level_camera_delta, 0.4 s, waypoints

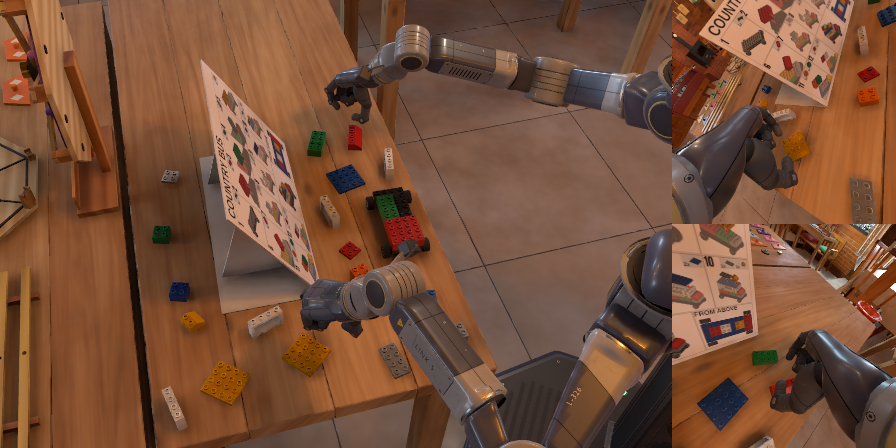R 18 1023 1152, -15 98 -16, -73 0 68, 21, tips 16 22 106, 17 72 107, 6 44 75, -10 40 67, -22 39 59. L -9 1022 636, 0 100 0, 84 0 -54, 21, tips 16 -21 106, 17 -72 108, 6 -43 74, -10 -40 66, -22 -39 60. Base. Camera 1129, 0 77 64, 100 0 0

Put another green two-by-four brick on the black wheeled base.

R444546515496517505500t500501500i499500500m500500500r500500500l500500500 L500500500t500500500i500500500m500500500r500500499l500499500 B500500500
